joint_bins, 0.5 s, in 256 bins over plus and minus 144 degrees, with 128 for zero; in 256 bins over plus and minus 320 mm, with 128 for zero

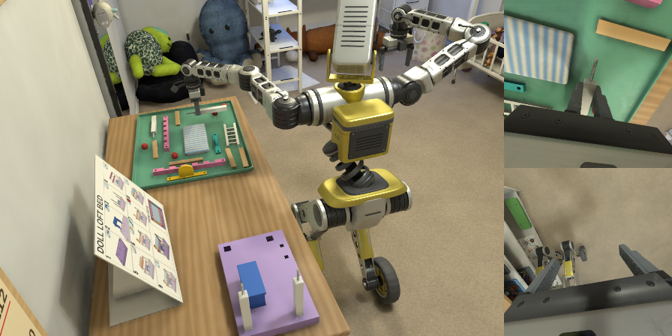R joints -5 115 27 116 -58 97 -145, 320 -338 220, 0 0 -100, 0 -100 0, 110. L joints 93 7 91 45 88 91 35, 538 489 62, 0 0 -100, 100 -5 0, 19. Torso joints 238. Base. Camera -1089 568 913, 79 -15 -60, -24 -97 -8

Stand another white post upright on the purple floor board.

128 128 128 128 128 128 128 255 128 128 128 128 128 128 128 0 128 103 128 128
